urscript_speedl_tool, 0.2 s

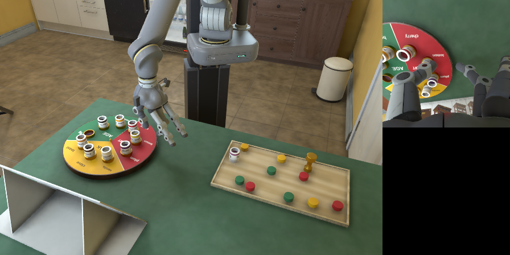R -141 661 873, -1 100 0, 78 0 -62, 46, tips 0 -35 176, 30 122 159, 0 34 178, -30 120 161. Base. Camera 769, 0 60 80, 100 1 0

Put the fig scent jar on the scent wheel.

speedl(in_tool([0.101, 0.204, 0.000, 0.00, 0.00, 0.00]), a=5)
rq_move(178)
set_thumb([0.000, 0.000, 0.000])
set_index([0.000, 0.000, 0.000])
set_middle([0.000, 0.000, 0.000])
set_ring([0.000, 0.006, -0.004])
set_base([0.000, 0.000, 0.00])
